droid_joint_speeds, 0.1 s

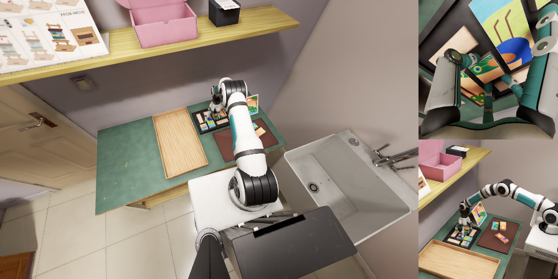R joints 8 73 61 0 46 -14, 721 -92 31, 0 0 -100, 99 11 0, 55, tips 0 -37 146, 107 -34 134, 21 29 146, -20 28 146, -106 -35 134. Torso joints 809. Base. Camera 8 168 938, 48 -14 -87, -27 -96 0

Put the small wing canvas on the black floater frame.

[0.00, -0.02, 0.02, 0.00, 0.01, 0.00, 0.65, 0.000, 0.000, 0.000, 0.000, 0.000, 0.000, 0.000, 0.020, 0.000, -0.008, 0.024, -0.001, 0.000, 0.000, 0.000, 0.000, 0.000, 0.000, 0.00]
